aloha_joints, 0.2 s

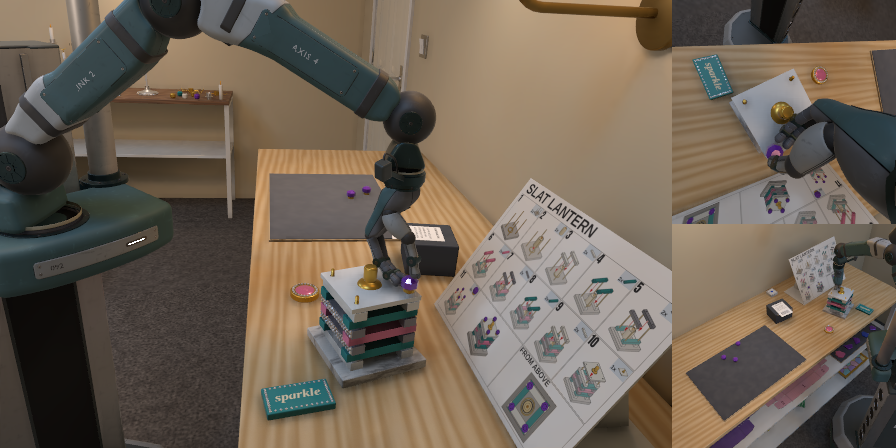R joints -36 40 79 61 -137, 557 317 161, 60 -8 -80, -79 11 -60, 22, tips 14 29 124, 22 65 126, 4 66 126. Torso joints 615. Base. Camera 918 -321 545, -57 72 -39, 77 63 5
[-0.626, 0.695, 1.384, 1.059, -2.383, 0.23, 0.014, 0.029, 0.124, 0.022, 0.065, 0.126, 0.004, 0.066, 0.126, 0.615, 0.000, 0.000, 0.000]

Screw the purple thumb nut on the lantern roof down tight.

[-0.621, 0.693, 1.387, 1.065, -2.448, 0.23, 0.015, 0.029, 0.124, 0.022, 0.064, 0.125, 0.004, 0.065, 0.126, 0.615, 0.000, 0.000, 0.000]
